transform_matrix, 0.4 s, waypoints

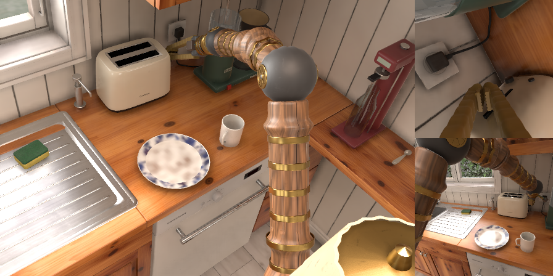R 1087 -404 143, 77 1 -64, -60 34 -72, 0. Camera -52 496 1205, 48 -50 -72, -62 -77 12
matrix: -0.215 -0.599 0.771 1.087 -0.939 0.343 0.006 -0.404 -0.268 -0.723 -0.637 0.143; gripper: 0.000

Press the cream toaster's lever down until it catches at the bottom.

matrix: -0.216 -0.605 0.766 1.086 -0.940 0.342 0.005 -0.405 -0.265 -0.719 -0.642 0.117
